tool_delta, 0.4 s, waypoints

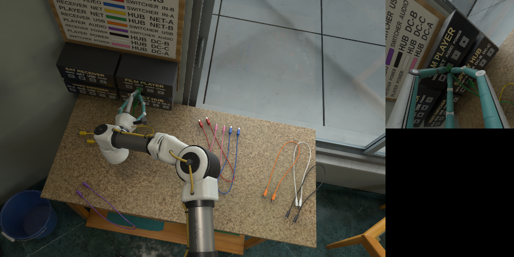R -130 1123 691, 17 29 94, -5 96 -29, 9, tips 0 -15 199, 9 5 199, -6 5 198. Base. Camera 1419, 8 89 44, 100 -8 0

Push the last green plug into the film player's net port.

R502498502501500500512t500500500i507503501m490504501 B500500500
